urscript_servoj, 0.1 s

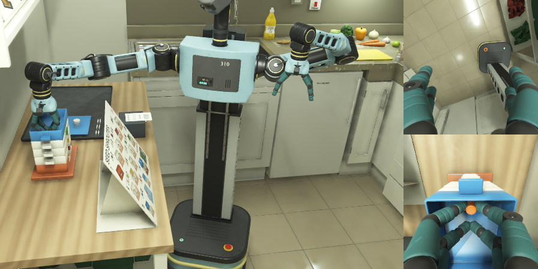R joints 77 61 -54 55 -110 106 -122, 510 -547 181, 0 0 -100, 35 -94 0, 9, tips 18 -12 131, 19 13 131, -19 4 130, -19 -7 130. L joints 34 109 7 133 -48 107 -50, 260 309 325, 0 0 -100, -8 -100 0, 112, tips 19 66 131, 19 -66 131, -19 -66 131, -19 66 131. Torso joints 705. Base. Camera 1714 211 927, -86 -14 -49, -18 98 4
servoj([1.3478, 1.0623, -0.9383, 0.9577, -1.9240, 1.8510, -2.1236]) # right
rq_move(235) # right
set_thumb([0.018, -0.012, 0.131]) # right
set_index([0.019, 0.013, 0.131]) # right
set_middle([-0.019, 0.004, 0.130]) # right
set_ring([-0.019, -0.007, 0.130]) # right
servoj([0.5957, 1.9067, 0.1261, 2.3127, -0.8302, 1.8755, -0.8756]) # left
rq_move(0) # left
set_thumb([0.019, 0.066, 0.131]) # left
set_index([0.019, -0.066, 0.131]) # left
set_middle([-0.019, -0.066, 0.131]) # left
set_ring([-0.019, 0.066, 0.131]) # left
set_torso([0.705])
set_base([0.000, 0.000, 0.0000])

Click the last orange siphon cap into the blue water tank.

servoj([1.3319, 1.0641, -0.9395, 0.9585, -1.9195, 1.8365, -2.1230]) # right
rq_move(255) # right
set_thumb([0.018, 0.000, 0.125]) # right
set_index([0.019, -0.007, 0.122]) # right
set_middle([-0.019, -0.012, 0.121]) # right
set_ring([-0.019, 0.010, 0.121]) # right
servoj([0.5875, 1.9108, 0.1325, 2.3117, -0.8286, 1.8721, -0.8764]) # left
set_base([0.000, 0.000, 0.0001])
